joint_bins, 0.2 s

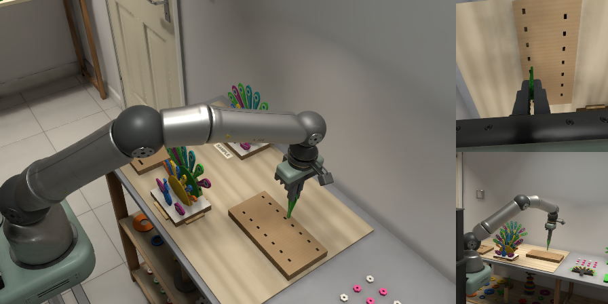R joints 47 48 33 65 -20 74 -107, 598 -305 148, 0 8 -100, -100 1 0, 5. Torso joints 463. Camera 12 -855 971, 43 62 -65, 82 -58 0

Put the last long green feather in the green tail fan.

141 129 139 130 147 138 119 13 128
